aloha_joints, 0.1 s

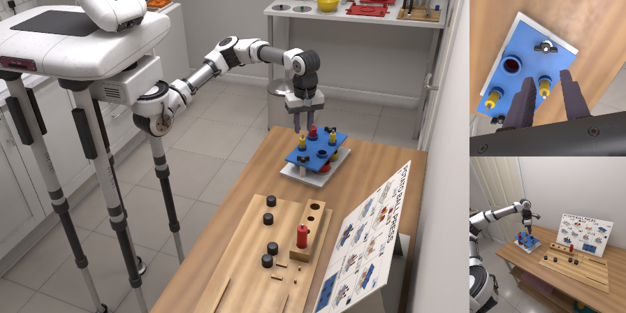R joints -68 109 78 98 70 99 23, 710 131 204, -1 0 -100, -84 -54 0, 29. Torso joints 608. Base. Camera 1006 -1050 967, -34 74 -58, 92 38 -6
[-1.184, 1.894, 1.357, 1.713, 1.214, 1.731, 0.409, 0.27, 0.608, 0.000, 0.000, 0.000]

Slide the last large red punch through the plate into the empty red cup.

[-1.077, 1.914, 1.373, 1.701, 1.197, 1.716, 0.315, 0.38, 0.608, 0.000, 0.000, 0.000]
